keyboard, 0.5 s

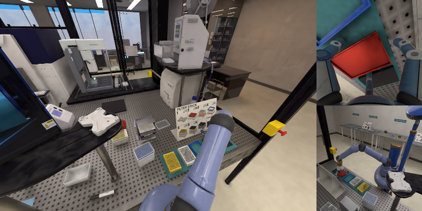R 426 738 549, 0 100 2, 60 -1 80, 123, tips 0 -70 146, 60 35 147, -60 35 147. Base. Camera 763, 0 57 82, 100 0 0

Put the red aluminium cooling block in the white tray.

> x28 thumb 0 14 0 index -13 -7 0 middle 13 -7 0
